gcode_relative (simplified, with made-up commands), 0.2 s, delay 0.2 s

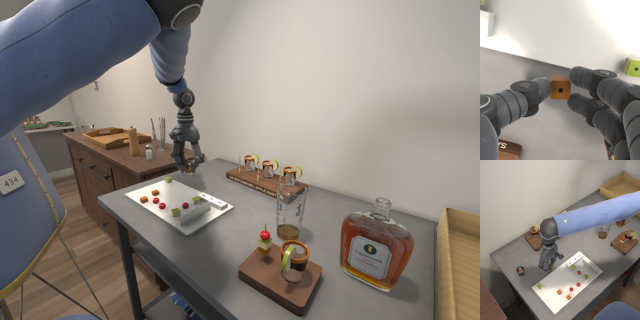R 603 137 95, 0 1 -100, -68 73 1, 15, tips 0 -19 176, 15 18 178, -15 19 178. Base. Camera 529 -701 401, 31 90 -32, 95 -32 1

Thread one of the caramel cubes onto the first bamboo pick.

G91 G1 X40.3 Y-20.0 Z9.5 A0.0 B0.0 C-2.1 S0.7
